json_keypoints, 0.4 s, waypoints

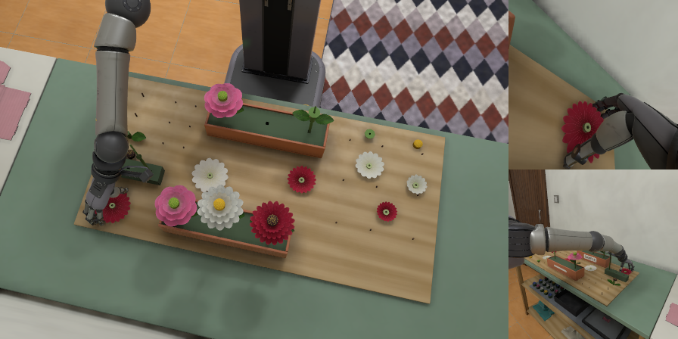R 701 -270 799, 0 0 -100, 92 -39 0, 81, tips 13 -10 104, 18 86 105, 3 92 104, -10 83 102. Base. Camera 887 141 1859, -31 -8 -95, -21 98 -1
{"arm": {"points": [701.6, -269.9, 919.0, 654.6, -250.7, 799.2, 747.4, -289.5, 798.8], "thumb": [12.6, -9.6, 103.5], "index": [17.8, 85.7, 105.0], "middle": [3.3, 91.7, 104.4], "ring": [-10.2, 82.8, 101.9]}, "base": [0.0, 0.0, 0.000]}

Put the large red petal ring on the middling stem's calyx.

{"arm": {"points": [700.6, -270.0, 954.2, 659.3, -254.2, 834.5, 740.5, -285.5, 833.9], "thumb": [12.6, -2.6, 105.5], "index": [17.4, 78.7, 106.0], "middle": [3.3, 85.9, 105.7], "ring": [-10.2, 79.6, 101.9]}, "base": [0.0, -0.2, 0.000]}
